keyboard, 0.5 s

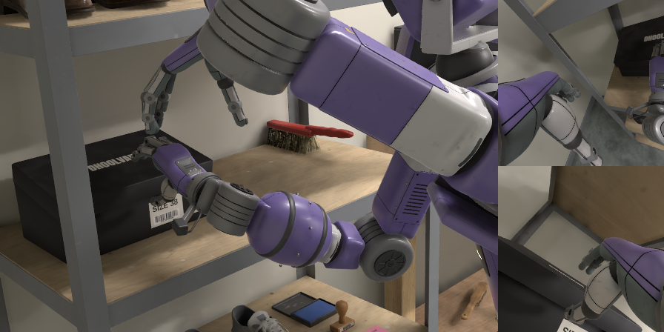R -209 415 1237, -58 44 68, -29 -90 34, 68, tips 15 6 124, 21 89 126, 4 89 125, -13 88 122. L -86 245 968, 0 100 0, 100 0 -7, 96, tips 15 12 123, 21 -106 124, 4 -106 125, -13 -107 122. Camera 537, -2 31 95, 100 7 0

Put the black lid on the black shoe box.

R> a14 r8 w10 k11 l9 z9
